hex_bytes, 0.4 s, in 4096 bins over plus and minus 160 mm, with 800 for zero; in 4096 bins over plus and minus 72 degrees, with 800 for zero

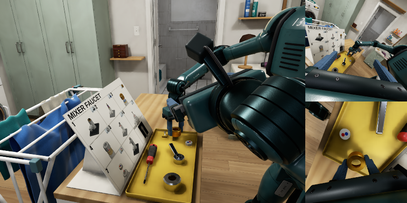R 88 469 845, 0 100 0, -85 0 -53, 49. L 86 127 375, -10 19 98, 93 -33 17, 110. Base. Camera 508, -1 36 93, 100 3 0

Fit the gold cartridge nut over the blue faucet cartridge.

50D5C250C7FF8067BDA4B800800800800800800000800800800
